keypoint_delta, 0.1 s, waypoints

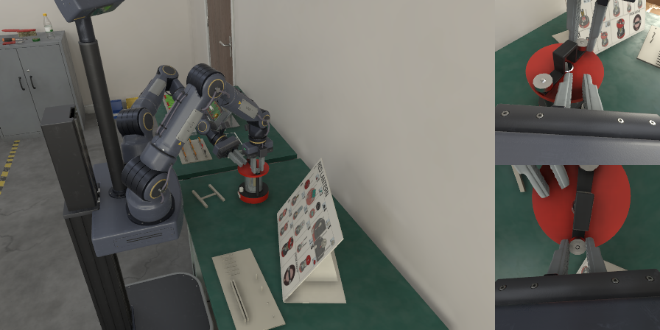R 31 820 1274, 0 100 2, 87 -1 50, 23. L -30 829 1336, 68 41 -61, -67 0 -74, 14. Base. Camera 983, -1 53 85, 100 1 0

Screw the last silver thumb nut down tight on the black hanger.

R499501501505499532497500463 L499504500499503501499502501 B500500500
